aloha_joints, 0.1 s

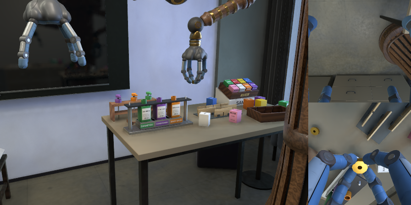R joints 88 75 -127 113 59 -64 -98, 443 -481 207, 0 0 -100, -71 71 0, 24, tips 0 -21 179, 22 0 178, 0 23 179, -22 0 179. L joints -50 57 86 104 -58 -100 48, 651 265 360, 0 0 -100, 13 -99 0, 195, tips 0 110 179, 110 0 179, 0 -110 179, -110 0 179. Torso joints 654. Base. Camera -4 834 418, 45 -86 -24, -89 -46 0
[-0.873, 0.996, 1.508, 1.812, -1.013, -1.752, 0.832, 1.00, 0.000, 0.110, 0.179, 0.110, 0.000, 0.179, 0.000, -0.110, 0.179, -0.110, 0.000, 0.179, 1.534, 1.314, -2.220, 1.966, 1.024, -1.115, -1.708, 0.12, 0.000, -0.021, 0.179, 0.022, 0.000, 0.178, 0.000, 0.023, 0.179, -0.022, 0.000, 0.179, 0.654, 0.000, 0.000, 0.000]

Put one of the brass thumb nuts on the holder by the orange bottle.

[-0.873, 0.996, 1.508, 1.812, -1.012, -1.752, 0.832, 1.00, 0.000, 0.110, 0.179, 0.110, 0.000, 0.179, 0.000, -0.110, 0.179, -0.110, 0.000, 0.179, 1.428, 1.362, -2.282, 2.021, 1.002, -1.066, -1.981, 0.05, 0.000, -0.007, 0.171, 0.004, 0.000, 0.168, -0.001, 0.001, 0.168, -0.001, -0.001, 0.167, 0.654, 0.000, 0.000, 0.000]
